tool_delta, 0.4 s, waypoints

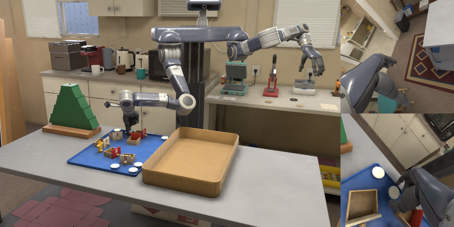R -222 599 1512, 0 100 0, 4 0 100, 29, tips 15 17 124, 15 77 125, 7 44 74, -10 40 66, -22 39 60. L 736 294 1588, 0 100 0, -32 0 95, 96, tips 15 12 123, 21 -106 124, 4 -106 125, -13 -107 122, -28 -104 102. Base. Camera 629, 0 32 95, 100 0 0

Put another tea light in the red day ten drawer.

R500470500500500500501t500500500i500500500m500500500r500500500l500500500 L500500500500500500500 B500500500
